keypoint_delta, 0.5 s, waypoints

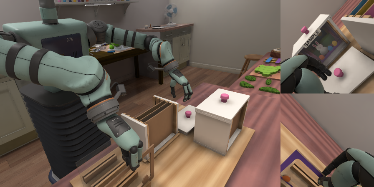R -40 290 262, 0 100 -1, 67 -1 -74, 0, tips 13 33 104, 14 46 105, 5 37 59. L 140 330 631, 0 100 0, -72 0 69, 38, tips 13 -14 104, 18 -64 105, 4 -65 105. Base. Camera 1207, -3 43 90, 100 7 0

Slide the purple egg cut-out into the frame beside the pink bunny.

R497367520507501497507500497t501503499i500497499m500500500 L500500500496500503503500497t500500500i500500500m500499500 B500500500
